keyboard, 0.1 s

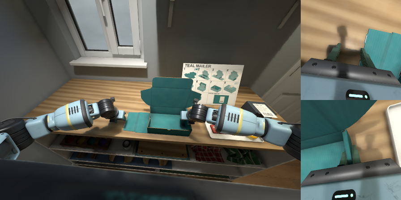R 234 538 406, 5 85 53, 100 0 -8, 9. L -203 550 404, 3 93 38, 100 0 -9, 59. Base. Head 5 43. Camera 565, 0 68 73, 100 0 0

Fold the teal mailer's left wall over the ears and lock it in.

R> x3 L> r3 l1
